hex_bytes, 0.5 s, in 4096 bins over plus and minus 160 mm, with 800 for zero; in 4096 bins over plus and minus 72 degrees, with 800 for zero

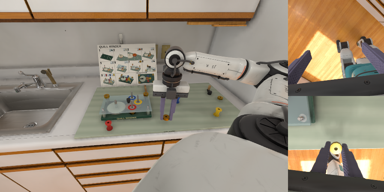R 99 375 377, 0 100 -4, 100 0 -8, 28. L -314 203 -83, 0 100 0, 62 0 78, 128. Base. Head -51 35. Camera 447, 0 57 82, 100 0 0

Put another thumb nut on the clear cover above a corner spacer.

9C749D6867EF83763EDB7800800800800800800000800800800800800
